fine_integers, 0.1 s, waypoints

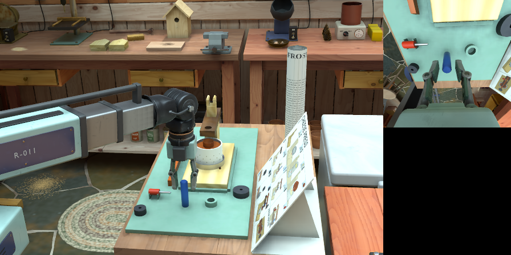R 523 -383 785, 0 0 -100, 1 -100 0, 37. Base. Camera -651 -623 1487, 90 16 -41, 16 -99 -5
52284,-38311,78483,-31409,-79,-9,3726,0,0,0

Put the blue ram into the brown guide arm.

52280,-38307,78485,-31390,-77,-5,22,-10,0,0
